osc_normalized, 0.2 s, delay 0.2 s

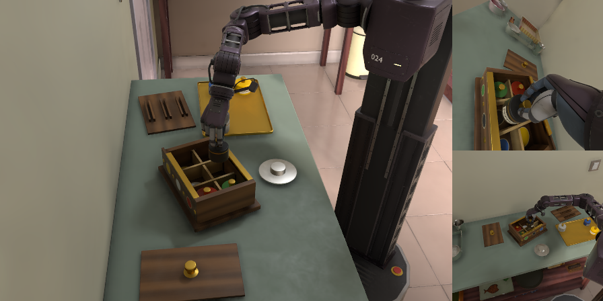R 569 -242 162, 0 0 -100, 93 37 0, 12, tips 13 28 105, 20 51 105, 5 53 105, -8 34 51, -18 34 46. Base. Camera 1314 406 914, -60 -50 -62, -65 76 1

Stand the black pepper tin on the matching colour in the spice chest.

[0.000, 0.000, 0.000, 0.000, 0.000, 0.000, 0.77, 0.000, 0.000, 0.000, -0.007, 0.003, 0.001, 0.000, 0.000, 0.000, 0.000, 0.000, 0.006, -0.001, -0.006, 0.007, 0.000, 0.000, 0.000]
